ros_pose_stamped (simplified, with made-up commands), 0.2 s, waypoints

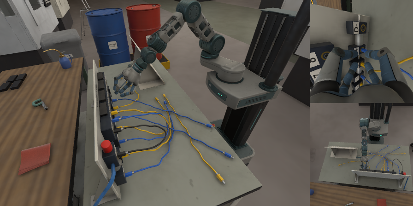R 718 -92 131, 73 5 -68, -53 67 -52, 35, tips 0 -27 158, 26 0 158, 0 26 158, -27 0 157. Base. Camera 693 653 632, -18 -74 -65, -96 28 -6
pose: {position: {x: 0.7185, y: -0.0917, z: 0.1311}, orientation: {x: -0.380, y: 0.833, z: -0.141, w: 0.376}}
gripper: {position: 0.0348}
thumb: {thumb_x: 0.0000, thumb_y: -0.0273, thumb_z: 0.1577}
index: {index_x: 0.0263, index_y: 0.0000, index_z: 0.1578}
middle: {middle_x: 0.0000, middle_y: 0.0264, middle_z: 0.1576}
ring: {ring_x: -0.0266, ring_y: 0.0000, ring_z: 0.1575}
base: {forward: 0.0000, left: 0.0000, turn_left: 0.000}

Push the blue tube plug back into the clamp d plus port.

pose: {position: {x: 0.6513, y: -0.0720, z: 0.1411}, orientation: {x: -0.338, y: 0.856, z: -0.016, w: 0.391}}
gripper: {position: 0.0339}
thumb: {thumb_x: 0.0000, thumb_y: -0.0270, thumb_z: 0.1576}
index: {index_x: 0.0266, index_y: 0.0000, index_z: 0.1574}
middle: {middle_x: 0.0000, middle_y: 0.0270, middle_z: 0.1572}
ring: {ring_x: -0.0264, ring_y: 0.0000, ring_z: 0.1575}
base: {forward: 0.0002, left: 0.0000, turn_left: -0.001}
